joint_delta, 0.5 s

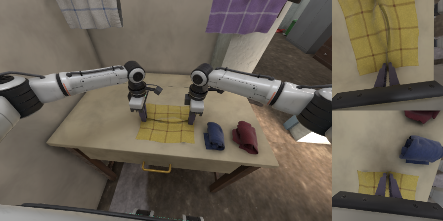R joints 80 18 -92 74 82 -83 -32, 524 -76 793, 1 0 -100, -100 1 -1, 11. L joints 79 30 -90 83 81 -83 -37, 518 154 793, 1 0 -100, -100 1 -1, 9. Torso joints 320. Base. Head 6 49. Camera 146 8 1287, 66 7 -75, 10 -100 0

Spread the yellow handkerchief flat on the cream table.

R497500499495500502496492 L497499500494501502493493 B500500500
